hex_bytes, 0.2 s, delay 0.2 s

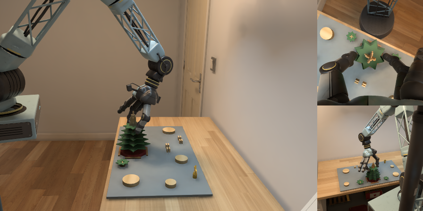R -95 388 1010, -38 90 -19, -44 0 90, 75, tips 0 -50 176, 30 125 157, 0 48 178, -30 124 157. Camera 529, 1 29 96, 100 -3 0

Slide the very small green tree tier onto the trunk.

82381073081E8027BF816800800800800800800800800800800800800
